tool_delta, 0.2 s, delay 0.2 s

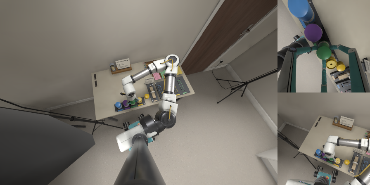R -68 917 261, 0 100 1, 65 -1 76, 46, tips 0 -28 197, 25 15 199, -26 17 198. Camera 1012, 0 93 36, 100 0 0

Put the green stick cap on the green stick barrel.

R500501498500500500485t500536487i454472478m545472479
